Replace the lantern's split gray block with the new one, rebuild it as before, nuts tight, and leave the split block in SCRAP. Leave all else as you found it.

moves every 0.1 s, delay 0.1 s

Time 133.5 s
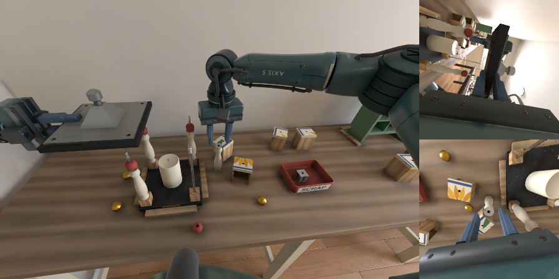C539 R506583348499600501403500476037e574525314 L428553328599501513501400500016e369534248 E493539

R500521498
R501516499
R500507499
hold
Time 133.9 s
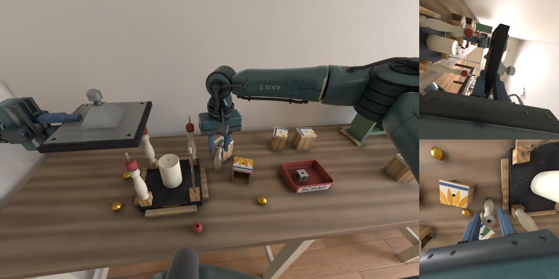C539 R506591347499600501403500476036e574529314 L428553328599501513501400500016e369534248 E493539

R500500500
R500500500500500500482
hold
hold
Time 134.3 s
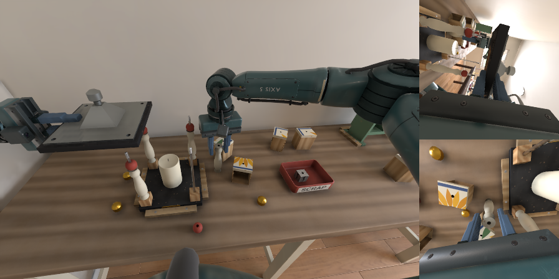C539 R506592347499600501403500476033e574529315 L428553328599501513501400500016e369534248 E493539

hold
hold
R500500500500500500494
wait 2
R500491500
R500480500
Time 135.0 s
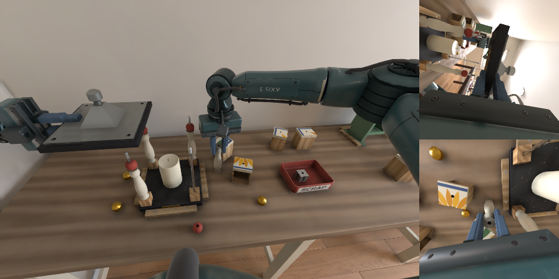C539 R506592347499600501403500476023e574529315 L428553328599501513501400500016e369534248 E493539

R500464500
R501451500
R500442501e497472493
R500440500e494471493
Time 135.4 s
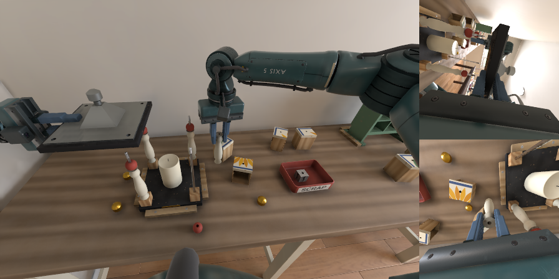C539 R506578347499600501403499476023e574523313 L428553328599501513501400500016e369534248 E493539

R500439500e492472492
R499439499
R496441495
R491445488
